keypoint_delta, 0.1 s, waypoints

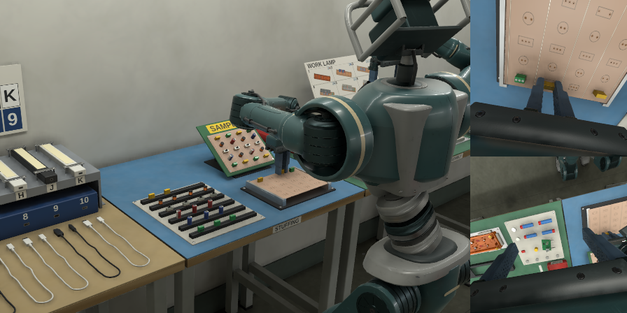R 467 422 1681, 0 100 0, -77 0 -64, 110. L 170 692 1658, 0 100 0, -77 0 -64, 17. Base. Camera 732, 1 37 93, 100 -3 0

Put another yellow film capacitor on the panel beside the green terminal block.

R499500501 L501497500503499503494499496 B500500500
